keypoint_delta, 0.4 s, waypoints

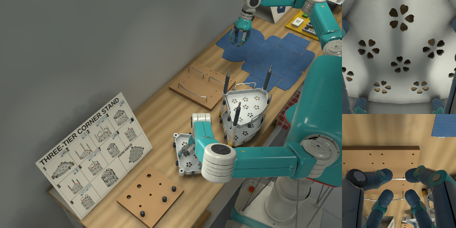R 322 1073 1327, -18 95 -24, 17 -21 -96, 26, tips 0 -20 123, 19 0 123, 0 20 123, -19 0 123. L 111 1217 781, 1 100 0, -99 1 -11, 126, tips 0 78 120, 75 0 121, 0 -74 121, -76 0 121. Camera 1268, 0 77 63, 100 0 0

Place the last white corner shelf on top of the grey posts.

R500500500501499496499501504t500500500i500500500m500500500r500500500 L499481501t500521486i516500491m500483490r484500491
